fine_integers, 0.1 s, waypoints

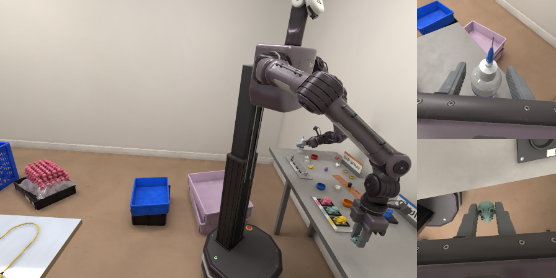R 529 -259 142, 0 0 -100, 61 -79 0, 26. L 2 579 65, -84 -6 -54, -7 100 0, 61. Base. Camera 526 -1031 690, -61 69 -38, 72 68 8
52908,-25866,14228,-29723,-10158,-63,2629,215,57861,6492,757,-21391,374,6145,0,0,0

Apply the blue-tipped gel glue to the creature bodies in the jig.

52968,-25975,14168,-29761,-9957,-44,1876,-351,57877,6092,752,-21411,378,6145,-5,41,-9
